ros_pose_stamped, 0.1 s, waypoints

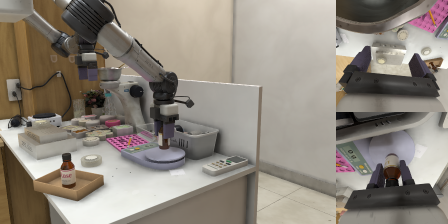R 383 -490 106, 0 0 -100, 0 -100 0, 38. L 308 -40 279, 0 0 -100, 0 -100 0, 94. Camera -186 -1260 364, 60 78 -19, 79 -61 -2
right_pose: {position: {x: 0.3829, y: -0.4904, z: 0.1062}, orientation: {x: -1.000, y: 0.002, z: 0.001, w: 0.002}}
right_gripper: {position: 0.0376}
left_pose: {position: {x: 0.3082, y: -0.0396, z: 0.2788}, orientation: {x: -1.000, y: 0.000, z: 0.000, w: 0.000}}
left_gripper: {position: 0.0940}

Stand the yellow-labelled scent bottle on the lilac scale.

right_pose: {position: {x: 0.3823, y: -0.4906, z: 0.1068}, orientation: {x: -1.000, y: -0.001, z: 0.000, w: 0.000}}
right_gripper: {position: 0.0336}
left_pose: {position: {x: 0.3081, y: -0.0399, z: 0.2788}, orientation: {x: -1.000, y: 0.000, z: 0.000, w: 0.000}}
